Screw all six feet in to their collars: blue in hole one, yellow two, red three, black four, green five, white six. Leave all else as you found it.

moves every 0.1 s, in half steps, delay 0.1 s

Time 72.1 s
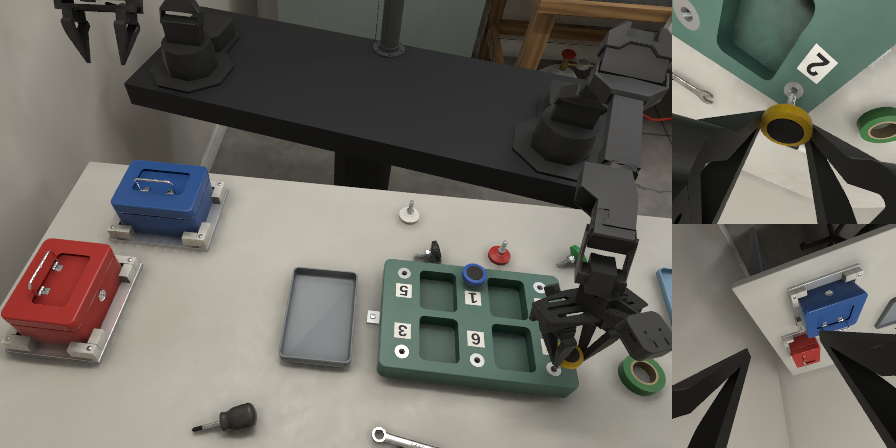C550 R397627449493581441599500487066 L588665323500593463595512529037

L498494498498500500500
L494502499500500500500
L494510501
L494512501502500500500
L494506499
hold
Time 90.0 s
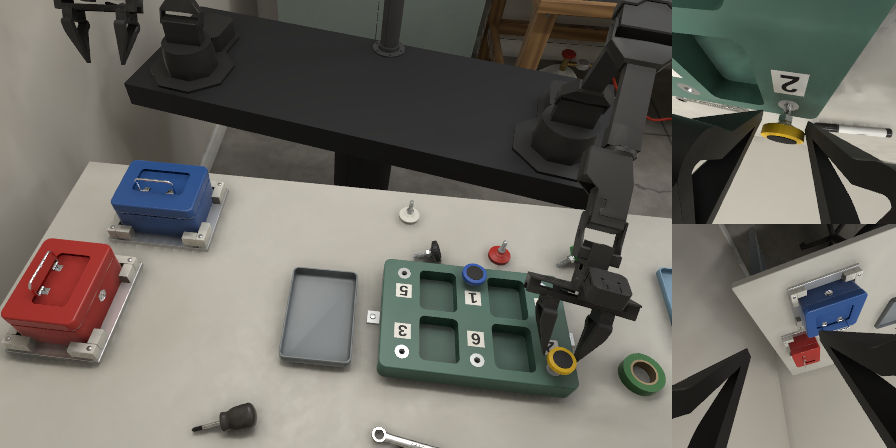C550 R397627449493581441599500487066 L587669327478571433597506475042

hold
L459486486
hold
hold
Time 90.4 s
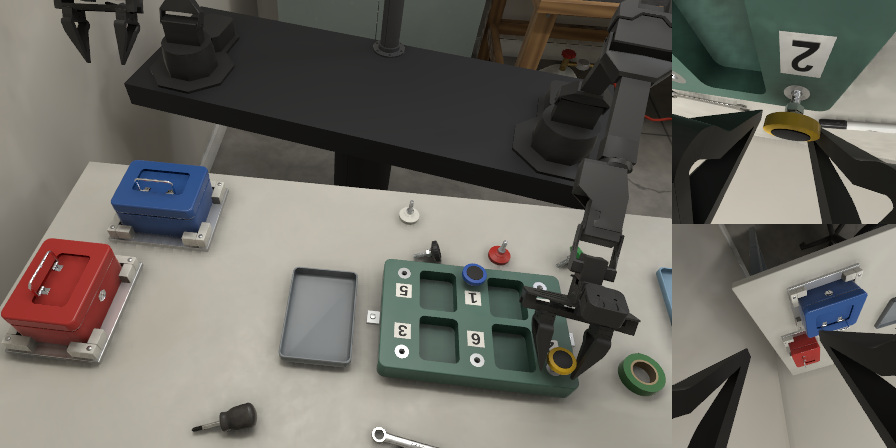C550 R397627449493581441599500487066 L585669320480572433597504476043

L466486501
hold
L466486497
L458486474
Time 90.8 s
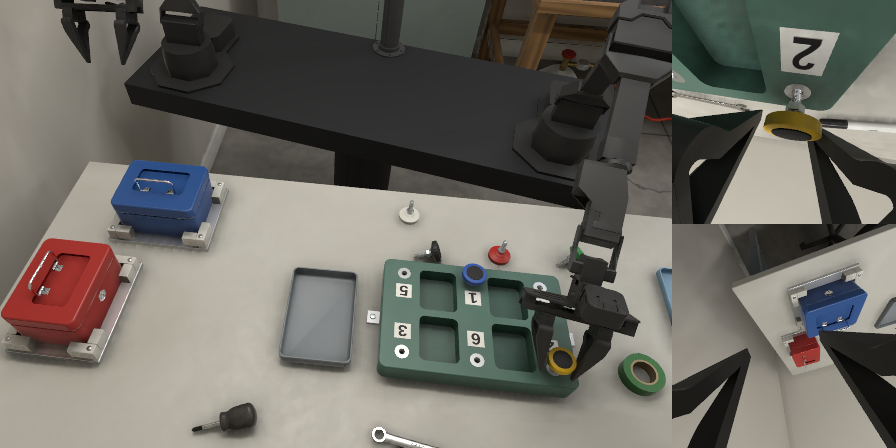C550 R397627449493581441599500487066 L585669320480572433597504475043

L455482450
L485464441494504505500
L522446454490504505500
L551448491
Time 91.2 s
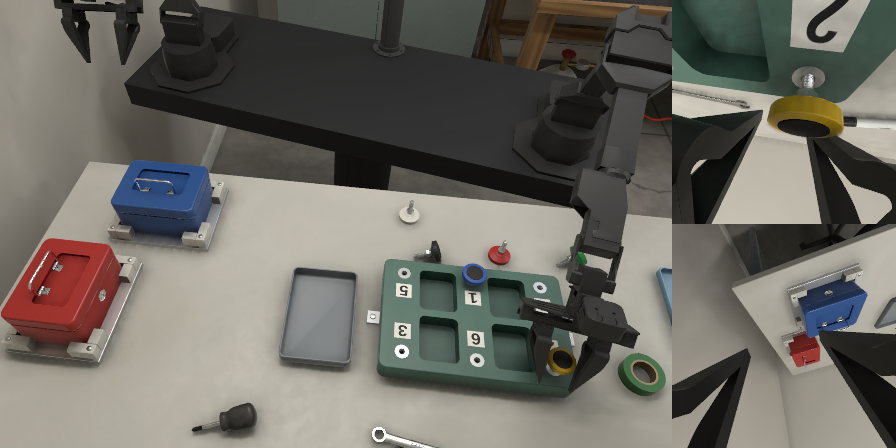C550 R397627449493581441599500487066 L583669315480572434597504475041

L565460530
L552464568
L542466587
L518472573
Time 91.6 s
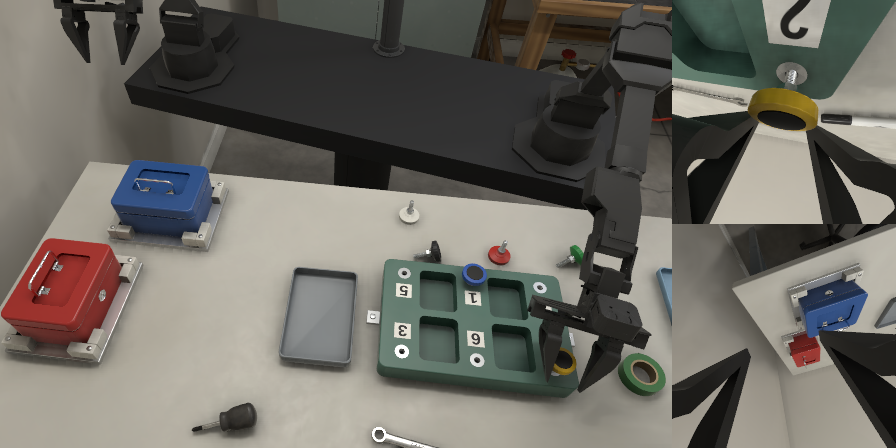C550 R397627449493581441599499487066 L586669316477571433596506473044

L484478548494496499500
L458486502496498498500
L442484461498502498500
L445484426
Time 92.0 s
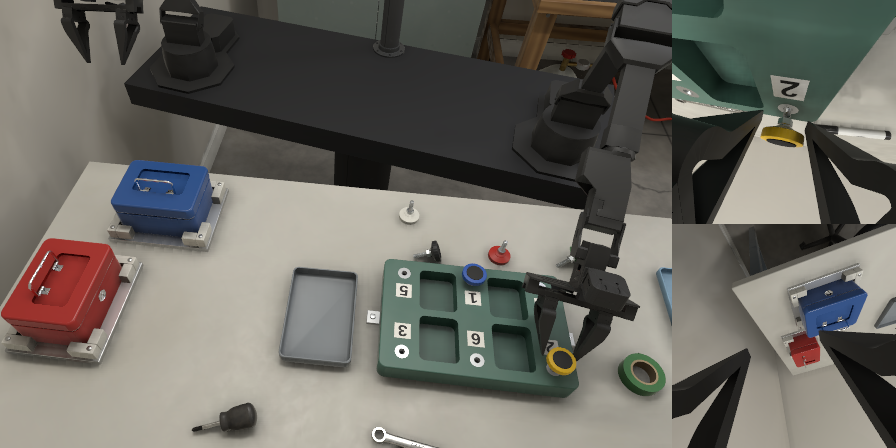C550 R397627449493581441599500487066 L587670327479571433597506475043

L448478410496506500500
L481460423492506503500
L519442444488504505500
L545442488
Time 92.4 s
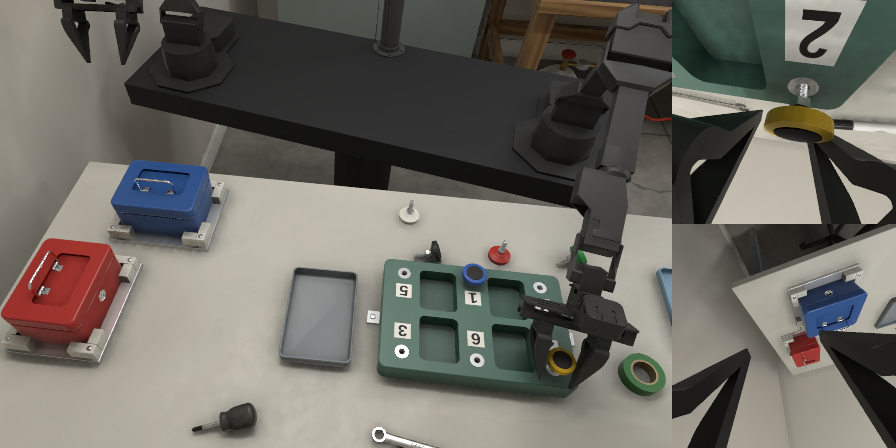C550 R397627449493581441599500487066 L584670316480572434597504475042

L559458531
L548464566
L541466583
L516470571492498499500
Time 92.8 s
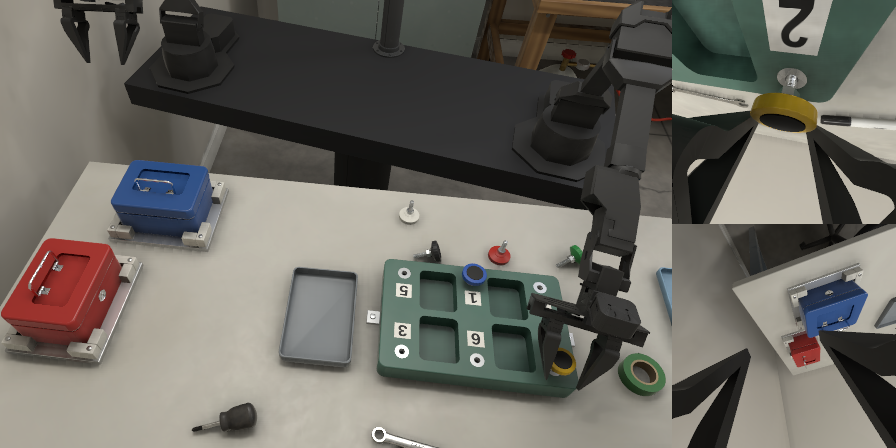C550 R397627449493581441599500487066 L586669317477571433596506473044

L484474548494498499500
L458482502498498498500
L442480461
L447478424496502498500
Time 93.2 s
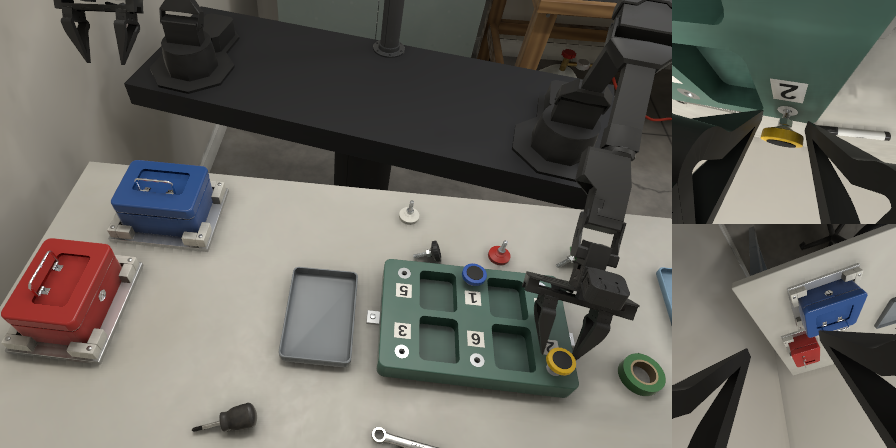C550 R397627449493581441599500487066 L587670328478572434597506475042

L448474408
L477456420492506503500
L515438442488506505500
L543440486
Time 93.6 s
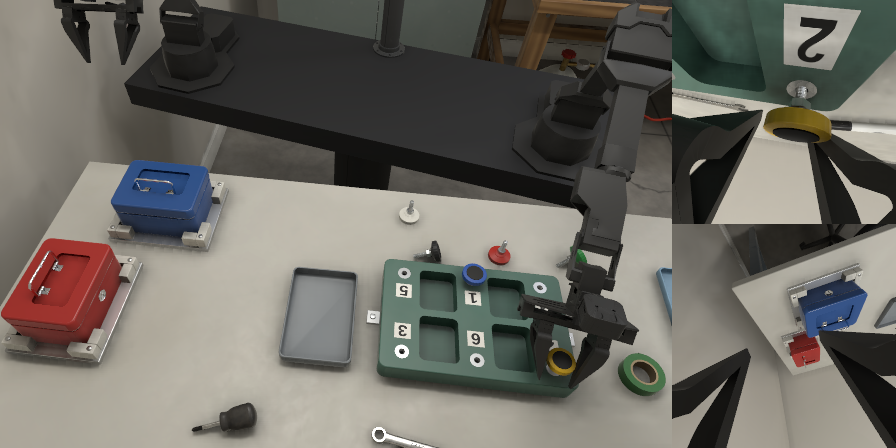C550 R397627449493581441599500487066 L584671318480572434597504476042

L559458529
L550464566
L541466583
L516468569
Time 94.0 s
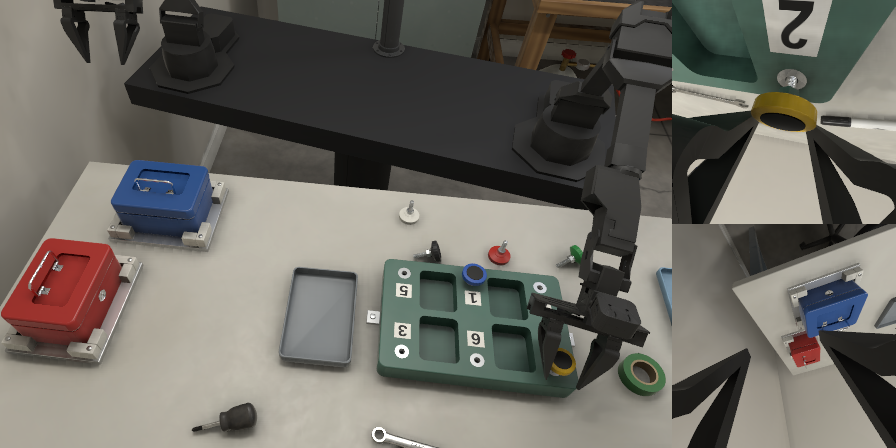C550 R397627449493581441599500487066 L586669319476571434596507472043

L482472546494496497500
L458480502496498498500
L444480461496502498500
L449478424496504498500
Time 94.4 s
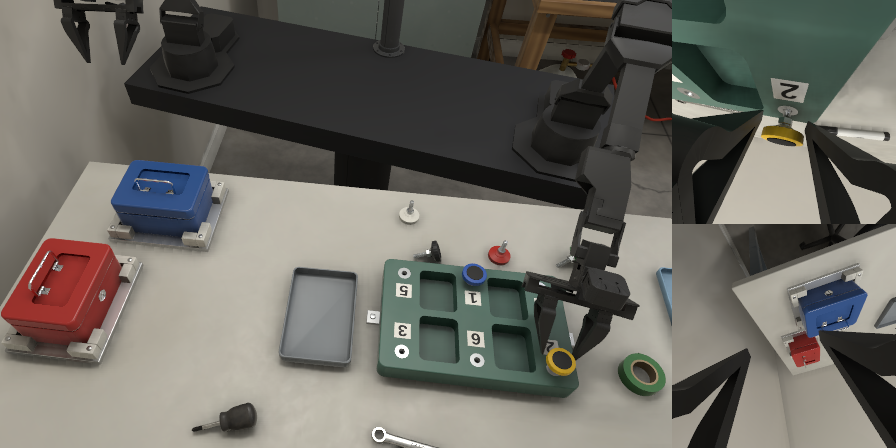C550 R397627449493581441599500487066 L587670328479572434597506475042

L450474408
L479456422490506503500
L519440446488504505500
L547442488488502505500
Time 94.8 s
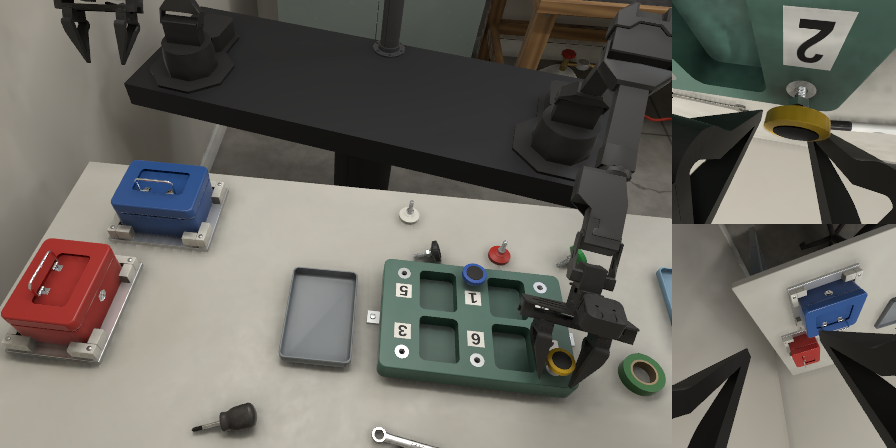C550 R397627449493581441599500487066 L584670317480572434597504475042

L561462529
L550464562
L541470581
L518476569
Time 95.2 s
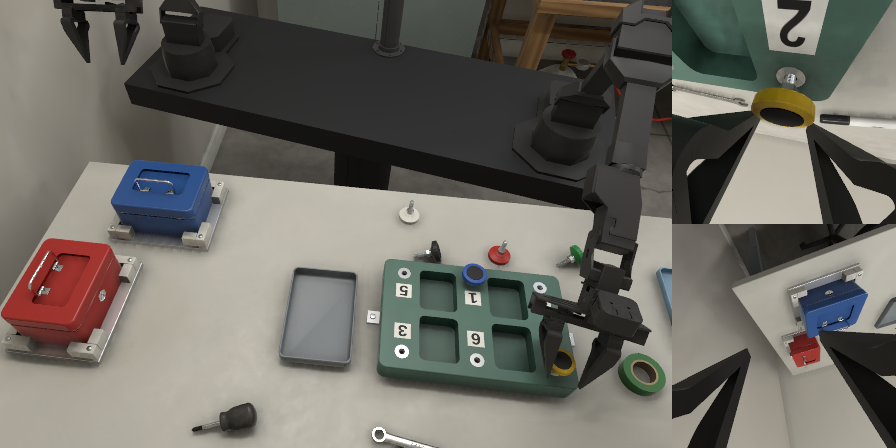C550 R397627449493581441599500487066 L587668319476571433596507473044

L488482545494498497500
L464490503498498498500
L449488466498502498500
L456486458
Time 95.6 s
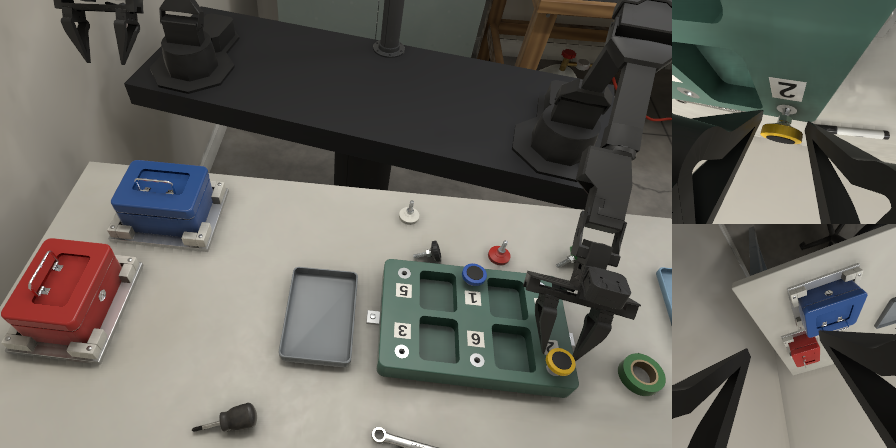C550 R397627449493581441599500487066 L587670328478571433597506475042

L457486468
hold
hold
L464484499
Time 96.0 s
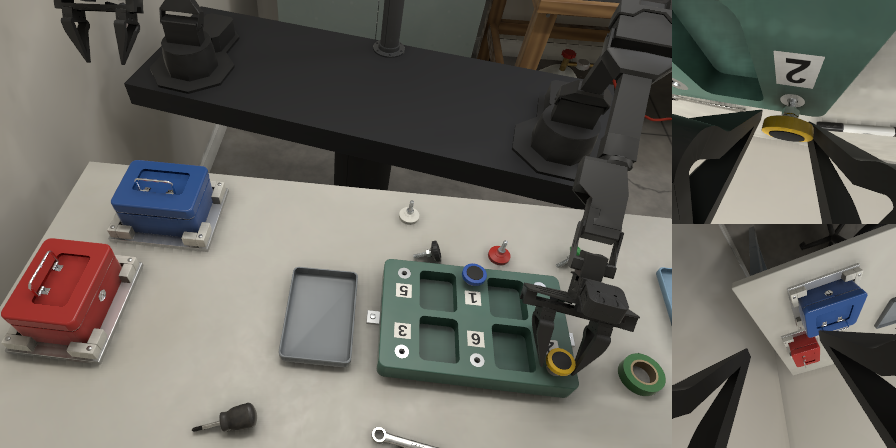C550 R397627449493581441599500487066 L586670322480572433597504476043

hold
hold
L458484474
L455478448
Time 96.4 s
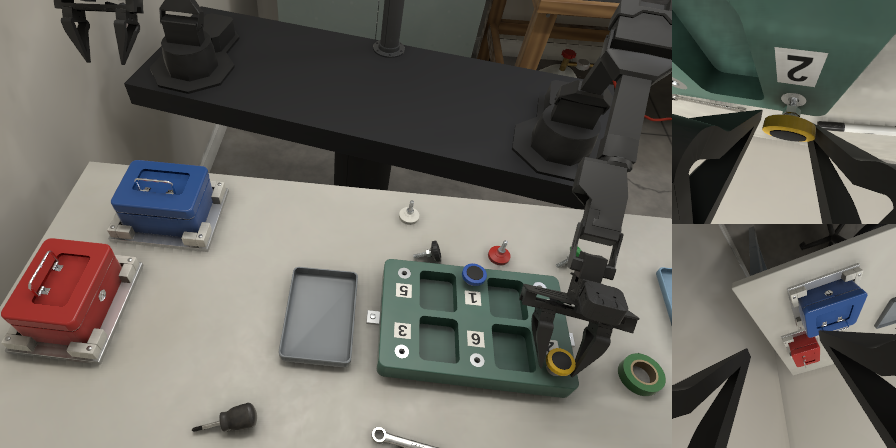C550 R397627449493581441599500487066 L586670322480572433597504475043

L482462437494504505500
L520446448490504505500
L547446486
L560460525
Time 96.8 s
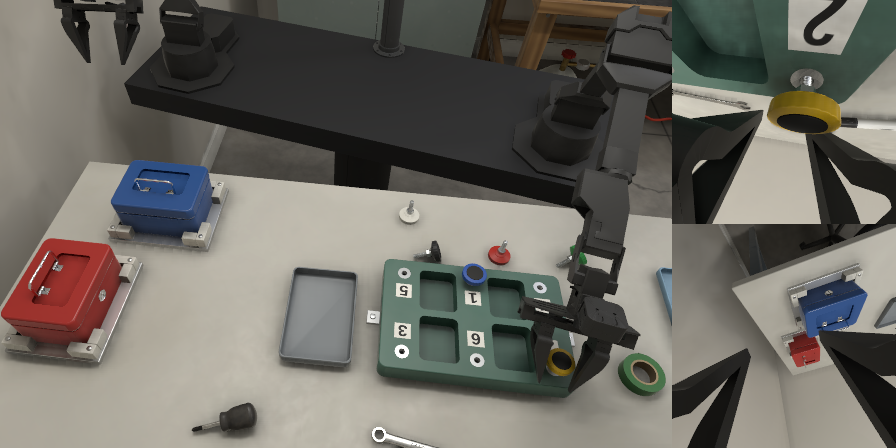C550 R397627449493581441599500487066 L583669315478572434596504473041

L550464562
L541468579
L516474569
L484480546494496497500
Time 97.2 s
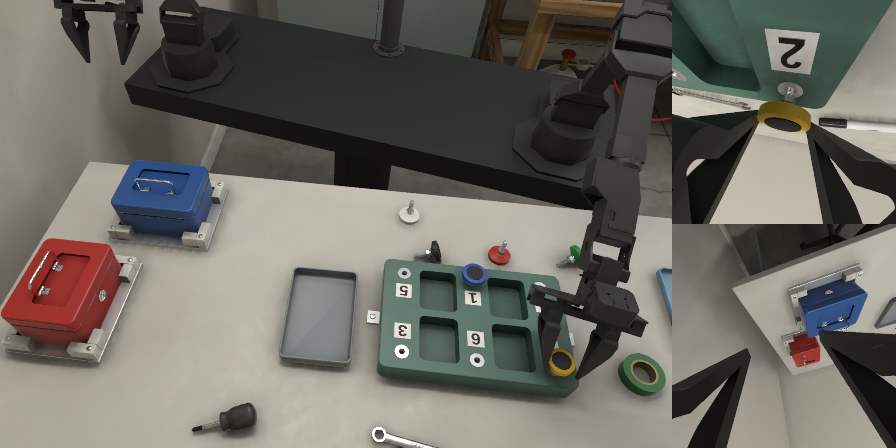C550 R397627449493581441599500487066 L587669322476571433596507472044

L458488504498498498500
L443486463498502498500
L446482428
L448478414
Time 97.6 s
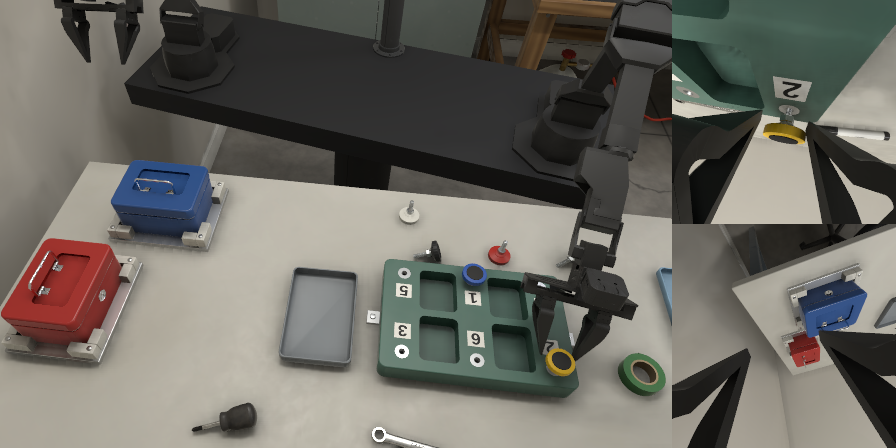C550 R397627449493581441599500487066 L587670326480572434597505476044

L479460426492506503500
L520444448490504505500
L547444490488502505500
L563458531
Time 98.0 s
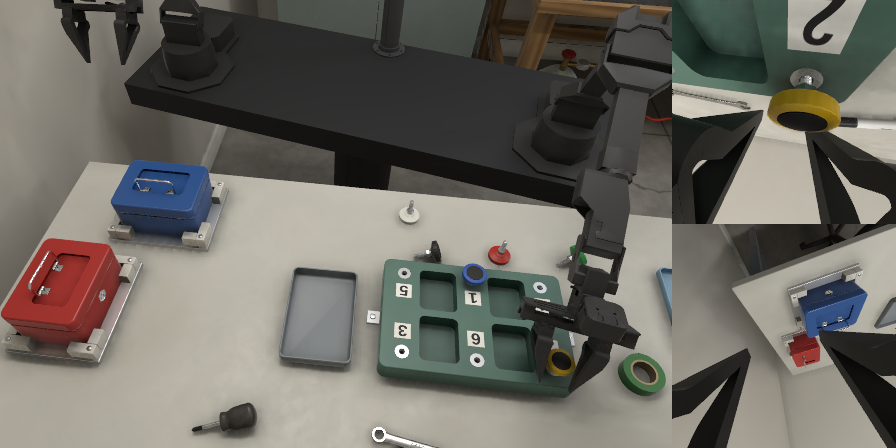C550 R397627449493581441599500487066 L584669316478572434596504473041

L550462566
L543464581
L518470567
L484476544494496499500
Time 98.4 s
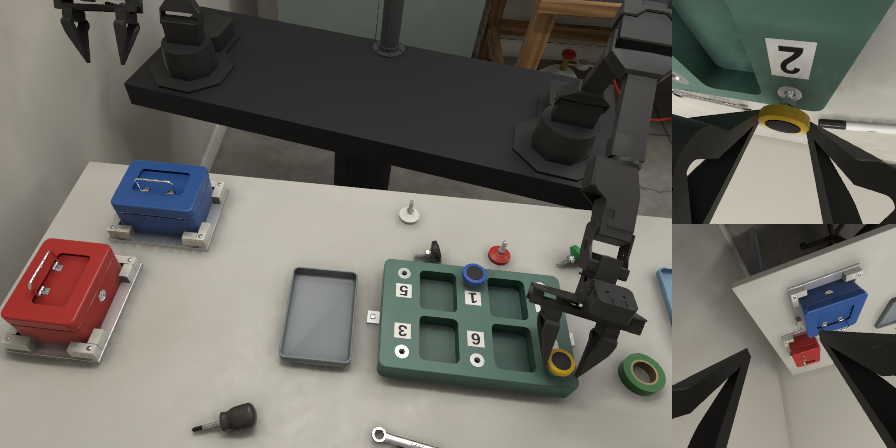C550 R397627449493581441599500487066 L587669323476571434596506472044

L460484500496498498500
L444484461498502498500
L451484424
L452480410
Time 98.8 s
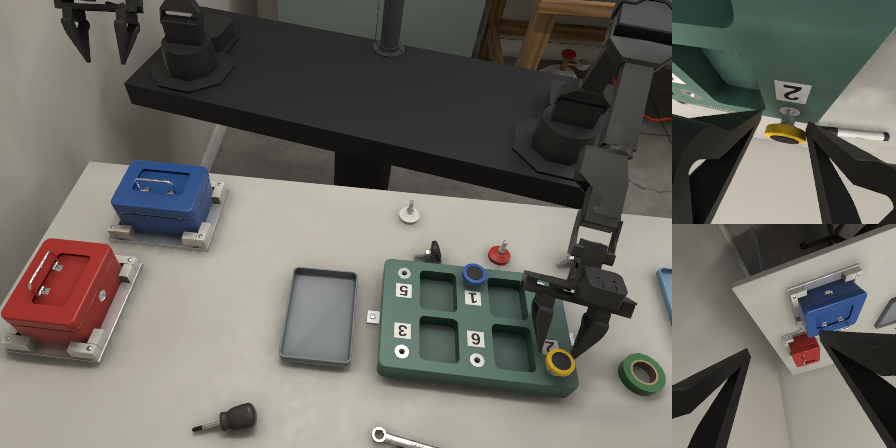C550 R397627449493581441599500487066 L587670327480572434597505476044

L481464419492506503500
L519448440490504505500
L545448482
L558462523490498503500
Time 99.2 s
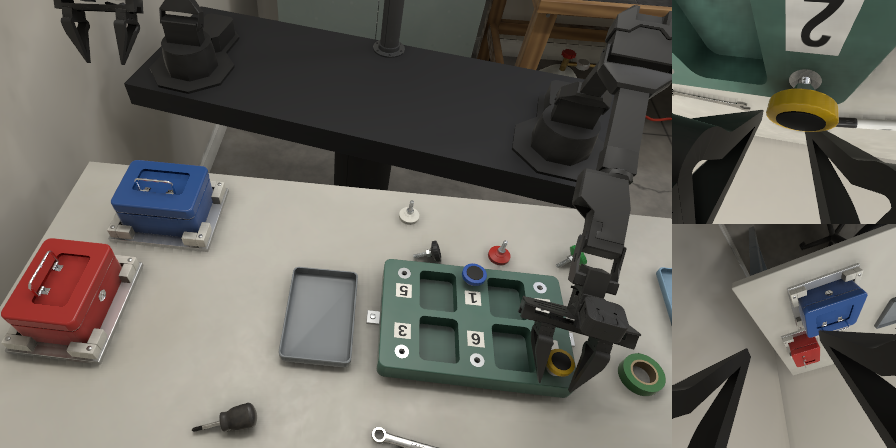C550 R397627449493581441599500487066 L584670316479572434596504474041

L548470562
L535470583
L514476573494500497500
L484480548496498496500
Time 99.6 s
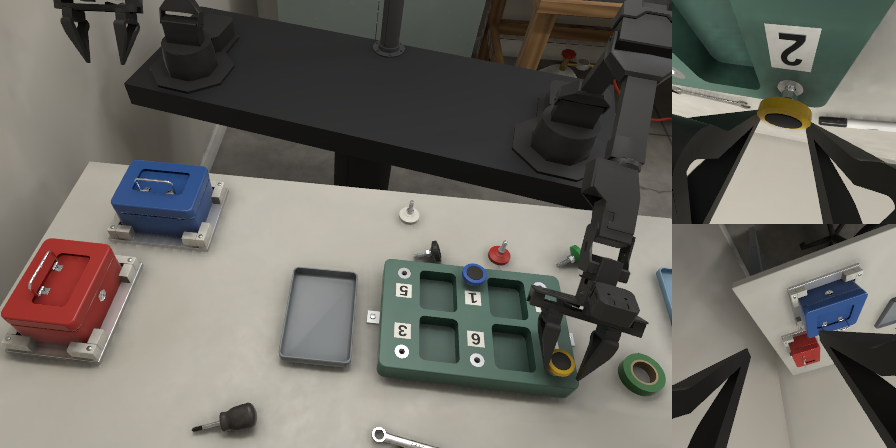C550 R397627449493581441599500487066 L587669322476570433596506472043

L460488503498498498500
L445486463498500498500
L444484429
L446482414496506500500
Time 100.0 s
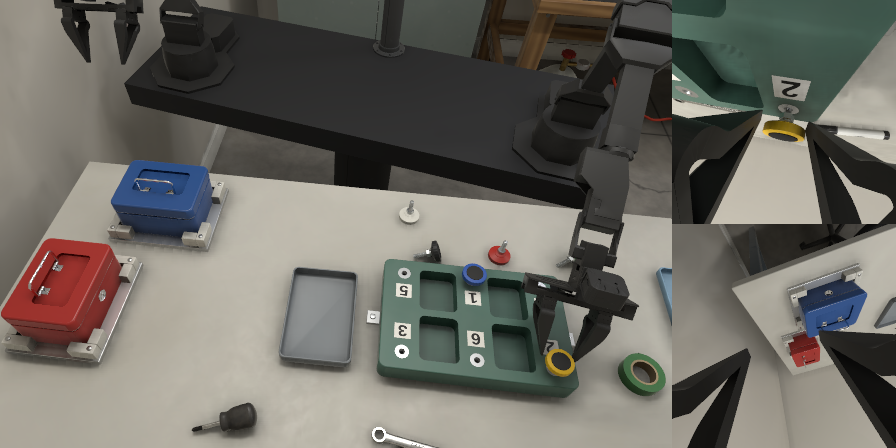C550 R397627449493581441599500487066 L587670326480572433597505476043

L479468426494506503500
L522456448492506505500
L549454490490502505500
L565462528
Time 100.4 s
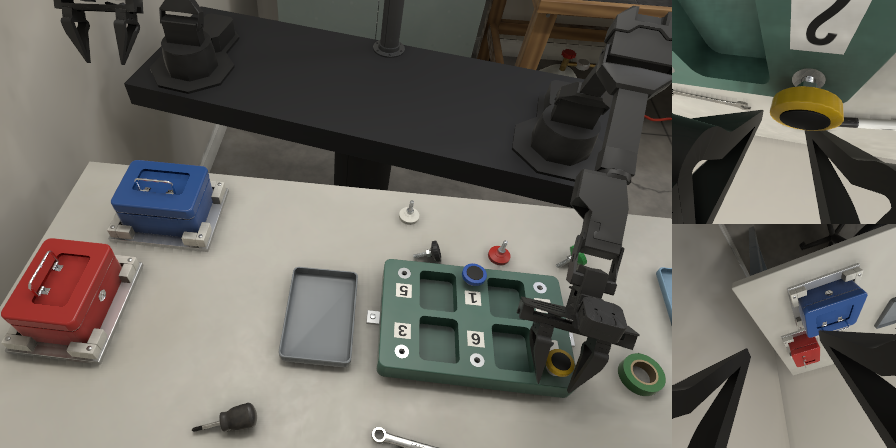C550 R397627449493581441599500487066 L583669315478572434596504473041

L550464564
L543466581
L518468567
L484472544
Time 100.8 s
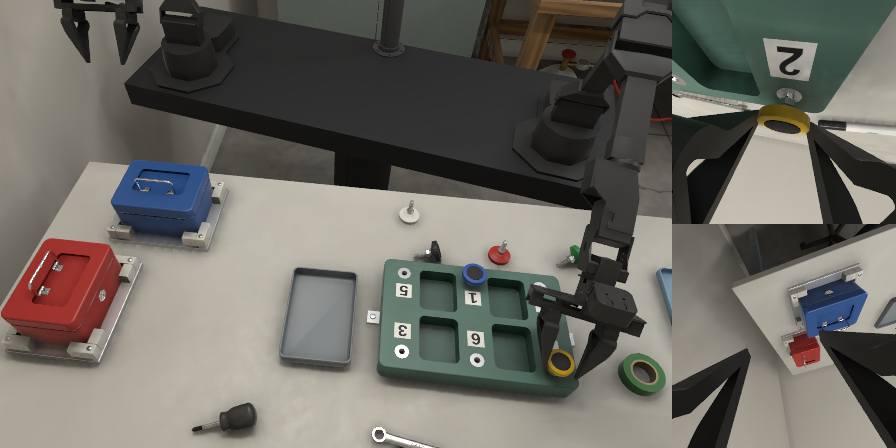C550 R397627449493581441599500487066 L587670323476571434596507472044

L460482502496498498500
L443484467498502498500
L452484456
hold
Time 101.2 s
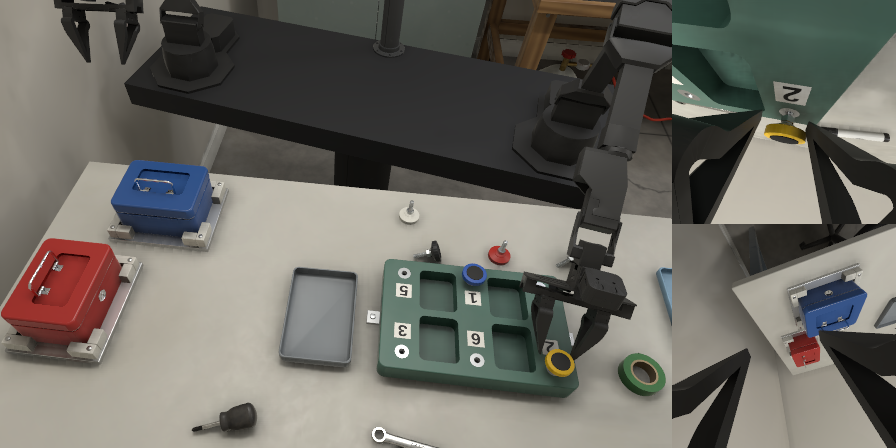C550 R397627449493581441599500487066 L587671327480572434597505476043

L455484486
hold
hold
hold
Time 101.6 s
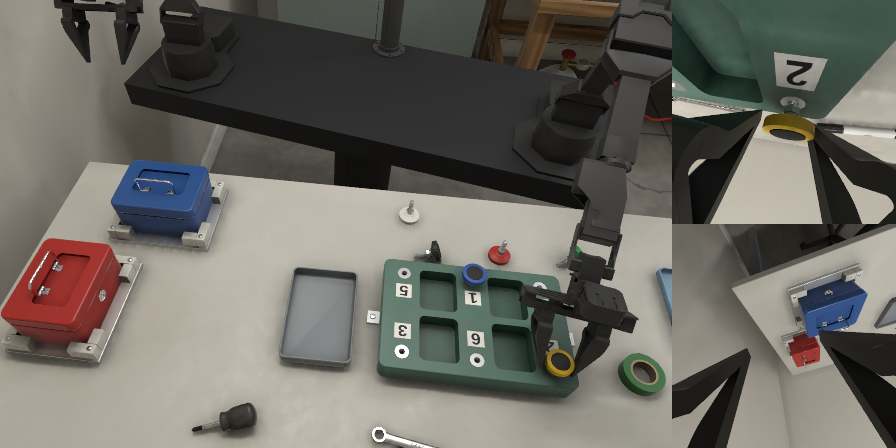C550 R397627449493581441599500487066 L586671322480572433597504476043

hold
L452482476
L449478450
L479466442494506503500
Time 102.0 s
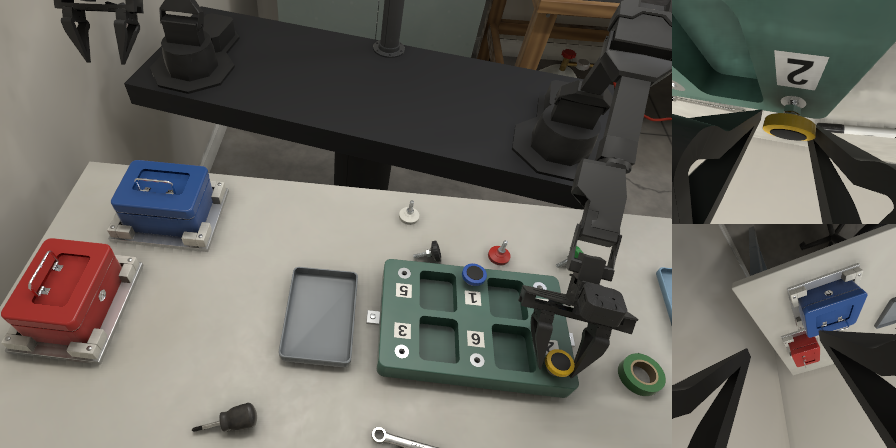C550 R397627449493581441599500487066 L586671321481572433597504476043

L516454452492506505500
L545450490490502505500
L561456527490498505500
L551458560
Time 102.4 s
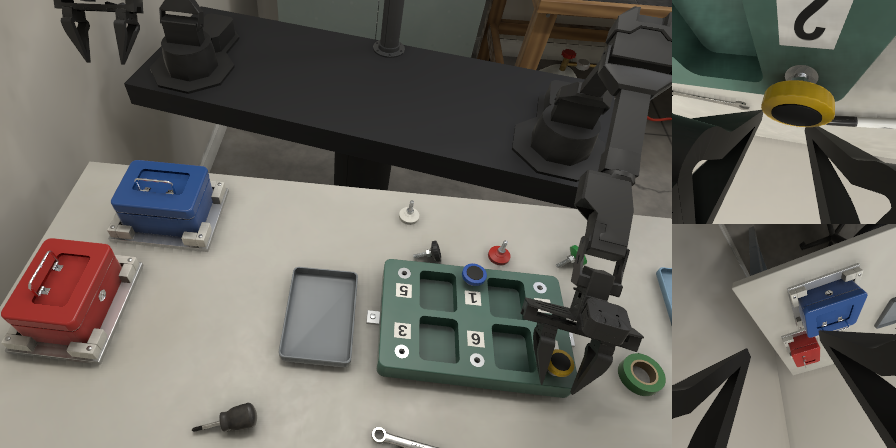C550 R397627449493581441599500487066 L585670315478572434596504472041

L545458576
L516458565490498499500
L484462542
L460472500494498501500
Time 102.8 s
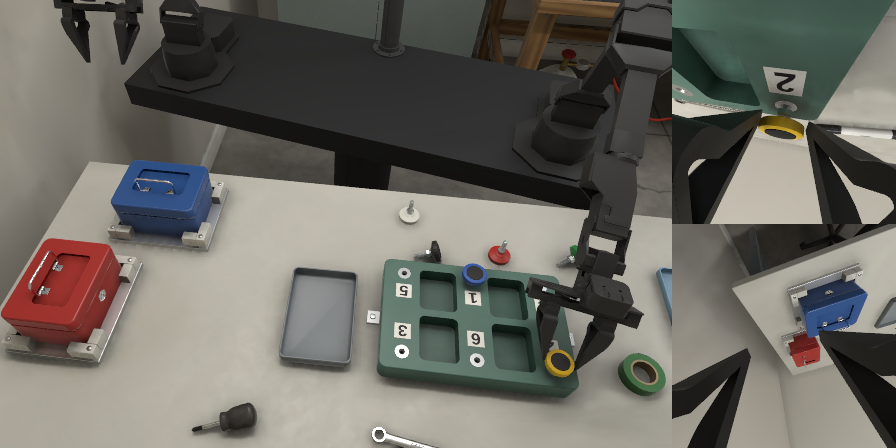C550 R397627449493581441599500487066 L588671326477572434596506473042

L444478461496502500500
L448478428
L450476414
L479468426492506501500
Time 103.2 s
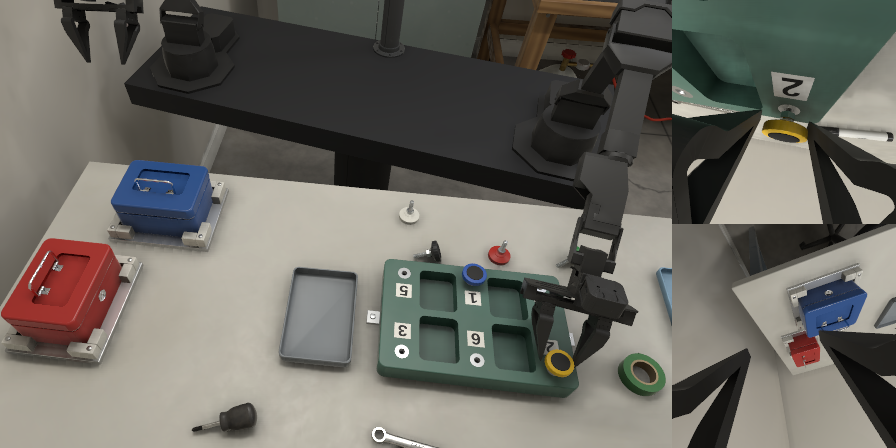C550 R397627449493581441599500487066 L587671325480572434597505476044

L520458448492504503500
L545454488490502505500
L560458525490498505500
L547460558
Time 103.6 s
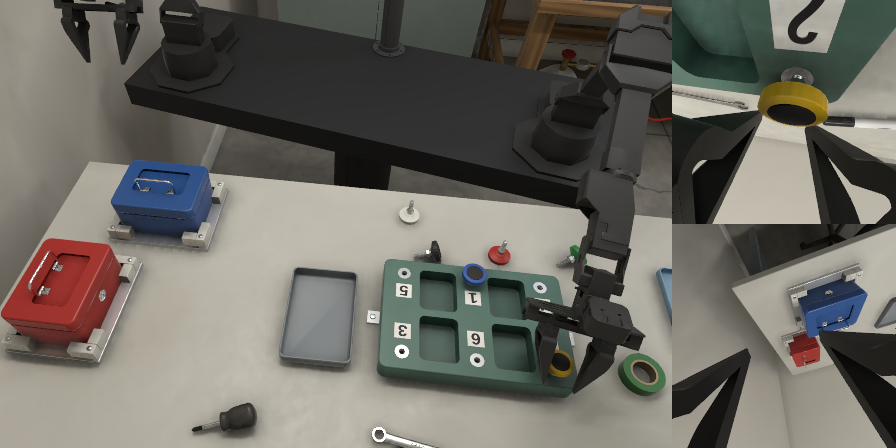C550 R397627449493581441599500487066 L586670316478572434596504473041

L543460575
L516462563
L482464542492498499500
L458474500494498499500
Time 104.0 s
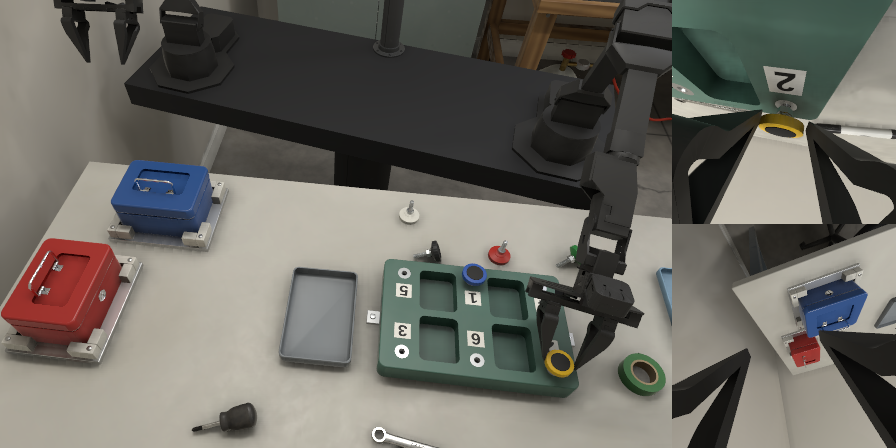C550 R397627449493581441599500487066 L588670326477571434596506473042

L443478463496502498500
L446478428
L448476414
L479470426
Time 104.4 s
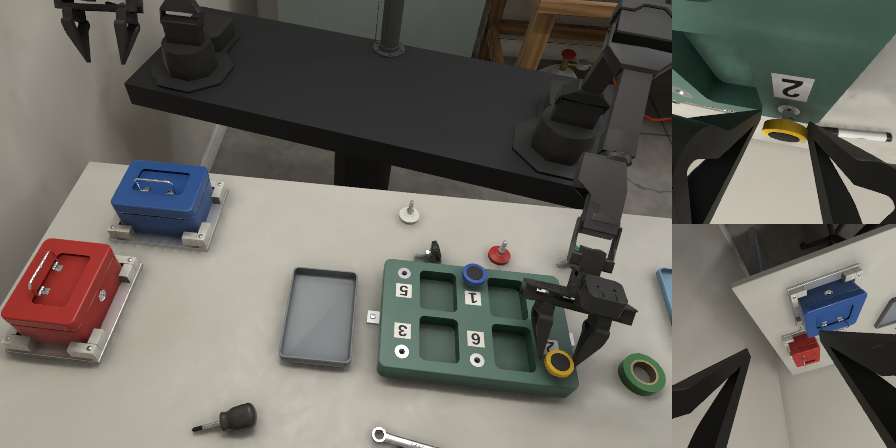C550 R397627449493581441599500487066 L587671324481572434597505477044

L518462448492506503500
L545454488490502505500
L558456525490498505500
L549456558
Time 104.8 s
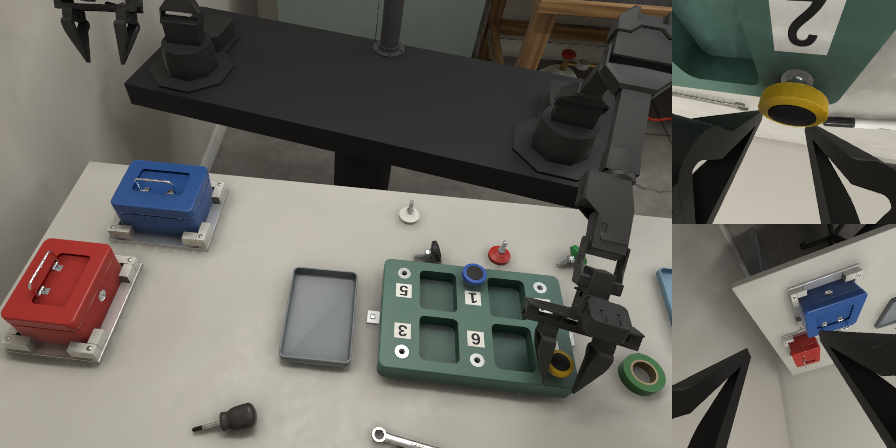C550 R397627449493581441599500487066 L586670316478572434596504473041

L545456574
L518456563
L481458540
L458468498492498501500
